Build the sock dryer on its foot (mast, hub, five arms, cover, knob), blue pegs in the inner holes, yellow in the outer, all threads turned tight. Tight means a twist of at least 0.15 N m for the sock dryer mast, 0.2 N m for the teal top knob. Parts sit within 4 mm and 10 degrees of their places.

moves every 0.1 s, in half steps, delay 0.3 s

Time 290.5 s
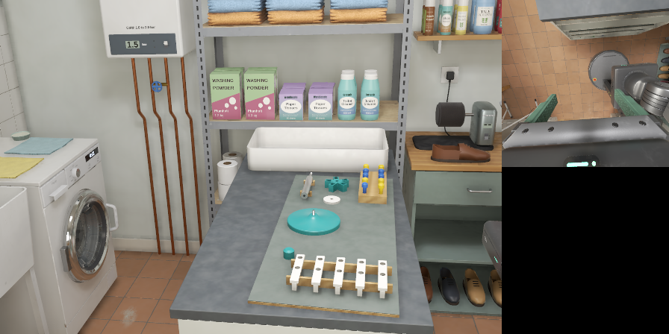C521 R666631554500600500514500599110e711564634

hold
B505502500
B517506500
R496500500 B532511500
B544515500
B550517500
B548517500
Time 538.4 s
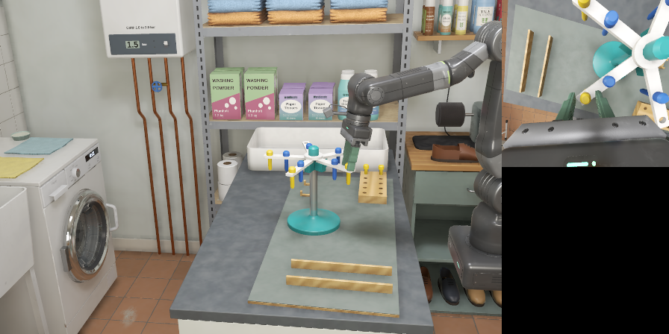C521 R565651619483599497486501599037e663565617

R534462601500524500500
R537474613500526500500
R538490615500526500500
R539502617502528499500
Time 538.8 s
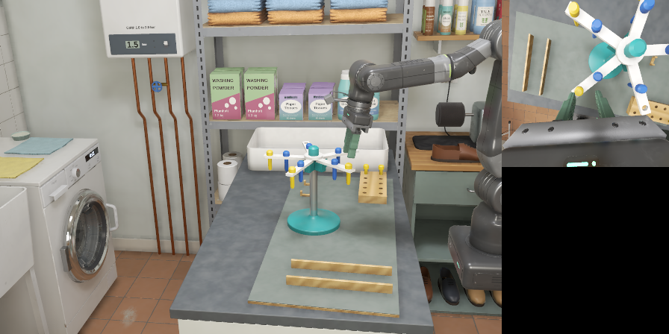C521 R567642626483599498491501600037e667564618

R538520615502530499500
R536536612502528499500
R534550608502528499500
R533556604502528499500
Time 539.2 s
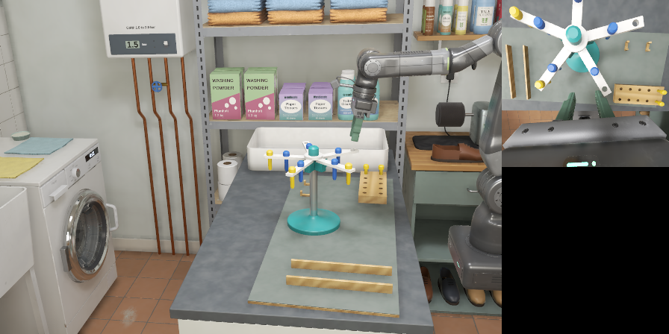C521 R575639650483598501511501599037e671564620

R535560603503528501500
R535562603503528501500
R532562602502528499500
R532562602502526499500
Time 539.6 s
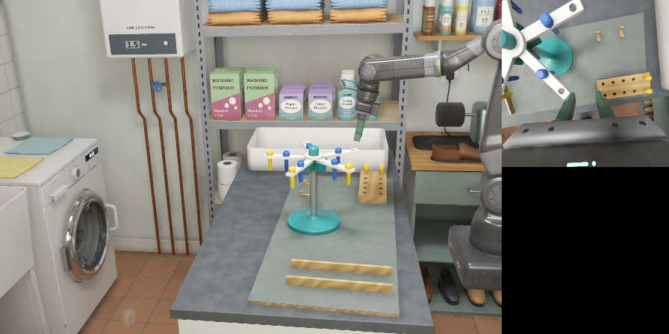C521 R582648674484599504532501595037e666565623

R535562603502526499500
R537560602502528499500
R534560601502528499500
R532560602503528501500
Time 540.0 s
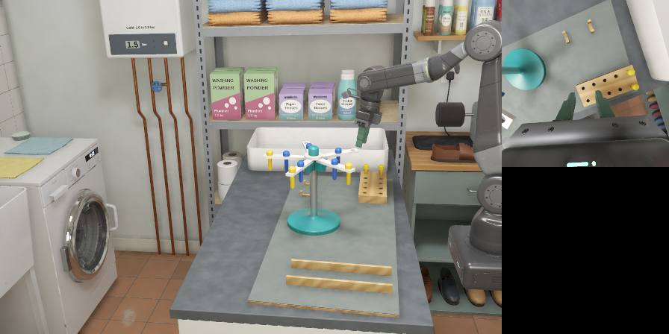C521 R589661696485599508550501587037e658566631

R532562598503526501500
R531564589502524499500
R523560564500518500500
R511554529
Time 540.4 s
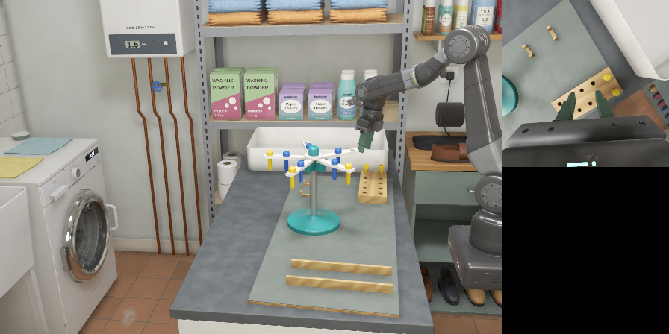C521 R596674718487599511566500575037e650571645

R503534505
R501514497
hold
hold
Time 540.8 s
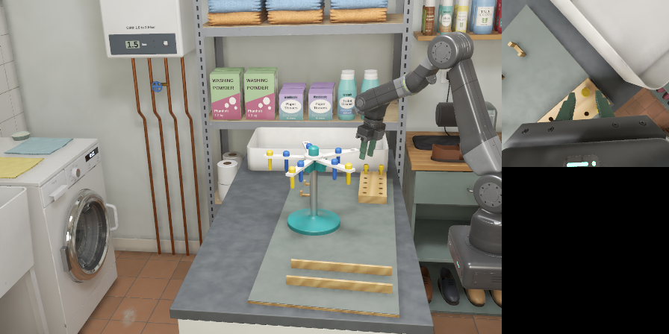C521 R601687732488599512575501566037e644576657

hold
hold
R502498496
R501498494
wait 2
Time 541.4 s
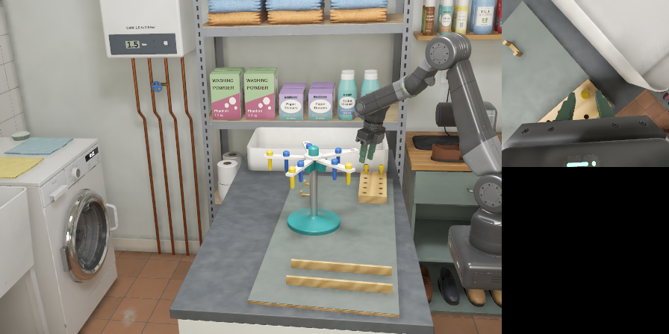C521 R601689732488599513575500566037e643577658

R501500497
R501512497
R501526497
R499530498
R501524497
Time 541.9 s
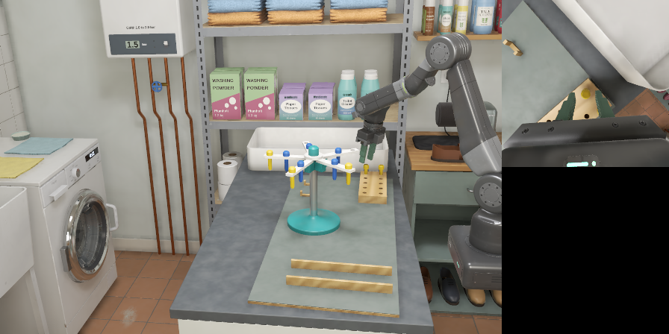C521 R600689731488599513575500566037e643577658

R501514497
hold
hold
hold
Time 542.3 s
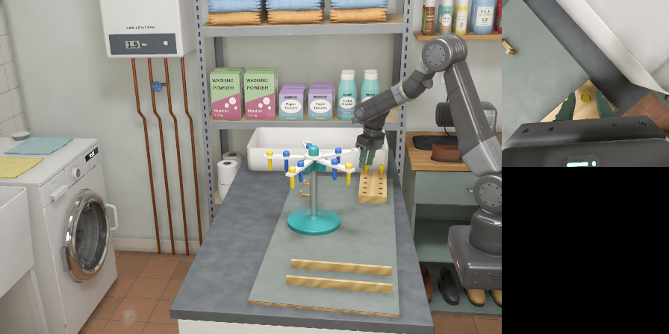C521 R600694731489599512575500566037e641579660

R501498497502500499463
hold
hold
hold
hold
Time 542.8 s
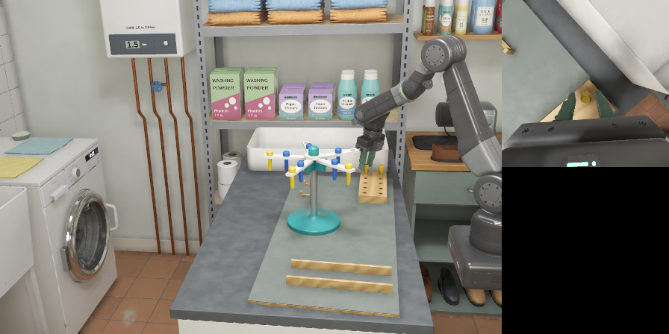C521 R600695731489599513575500566037e641579660

hold
R502490499
R502474499
R502452496
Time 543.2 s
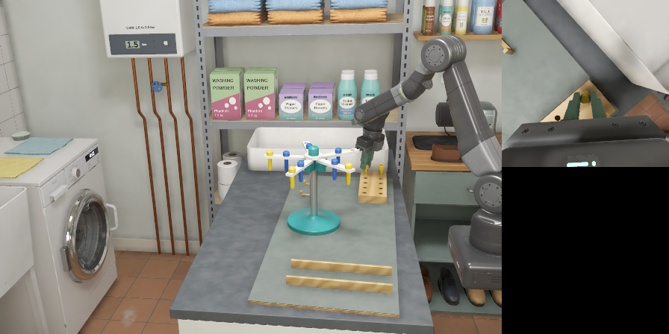C521 R600695731489599513575500566019e641579660

R500428496
R486410485500496500500
R463404466500490500500
R441408450500484500500
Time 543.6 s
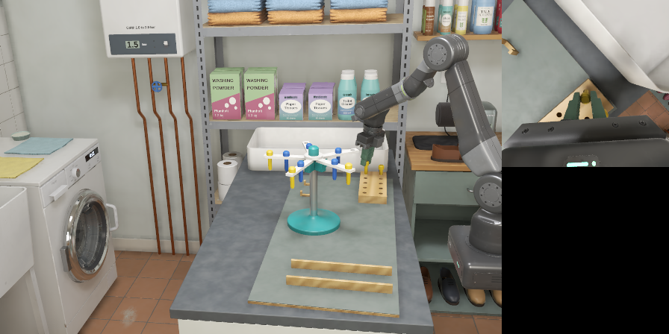C521 R600690731489598513575500566019e643577658

R430416440500480500500
R425424436498480501500
R424426434498480501500
R423426432498478501500
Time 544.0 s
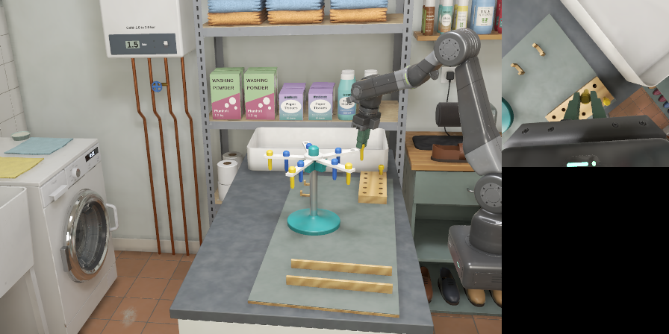C521 R593671725488598513571499571019e647573649

R422428431500478500500
R419434430500478500500
R417440429498478501500
R415444428498480501500
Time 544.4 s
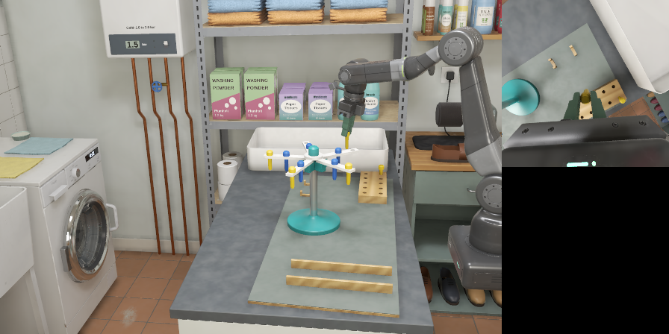C521 R576655711486599510559500581019e646571641

R414448426500480500500
R414452426500480500500
R418458428499480503500
R438480444499484503500
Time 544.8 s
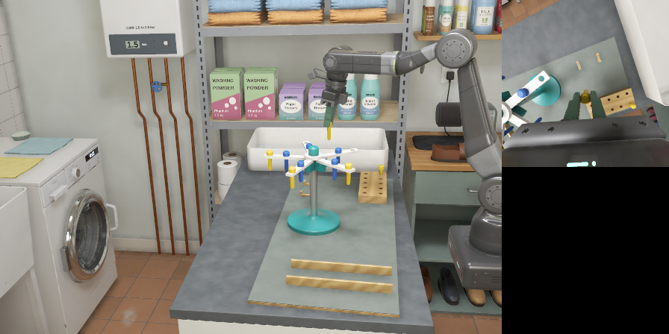C521 R561643698485599508547500588019e641572637

R468514471498490501500
R491526489
hold
R502502499
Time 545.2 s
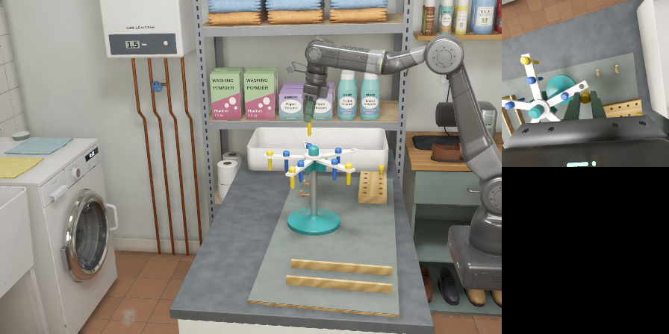C521 R543633683484599506534500594019e632575634

R503500501
hold
R502504499
R502512499
